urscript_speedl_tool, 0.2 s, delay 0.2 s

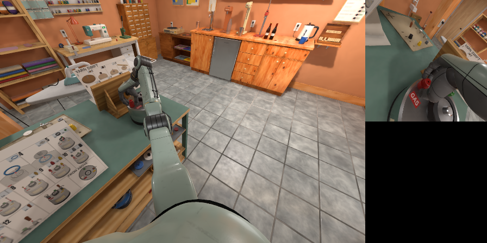R -320 470 637, 0 100 0, -99 0 11, 33, tips 20 30 149, 31 82 150, 9 82 150, -13 48 79. Base. Head 21 45. Camera 638, 0 71 71, 100 0 0

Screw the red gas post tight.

speedl(in_tool([0.000, 0.000, 0.000, 0.00, 0.00, -0.05]), a=5)
rq_move(184)
set_thumb([0.000, 0.000, 0.000])
set_index([0.000, 0.000, 0.000])
set_middle([0.000, 0.000, 0.000])
set_ring([0.000, 0.000, 0.000])
set_base([0.000, 0.000, 0.00])
set_head([0.00, 0.00])
